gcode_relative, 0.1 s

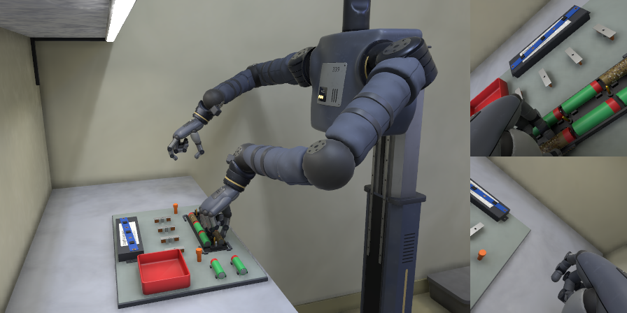R 460 -355 154, 0 0 -100, 100 -1 0, 37, tips 15 11 113, 15 83 114, 7 44 74, -10 40 66, -21 39 60. L 455 6 32, -10 0 -99, -99 0 10, 4, tips 15 -33 124, 16 -60 125, 6 -44 67, -10 -41 60, -22 -41 54. Base. Camera 716 955 477, -30 -92 -23, -95 31 -1

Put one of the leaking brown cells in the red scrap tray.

T1 G91 G1 X0.0 Y0.0 Z0.0 A0.0 B0.0 C0.0 S37.6
T2 G91 G1 X0.0 Y-0.6 Z0.2 A0.0 B0.0 C0.0 S0.0
T2 M100 (thumb) 0.3 -1.2 -0.1
T2 M100 (index) 0.1 2.0 -1.1
T2 M100 (middle) 0.1 -1.1 -0.8
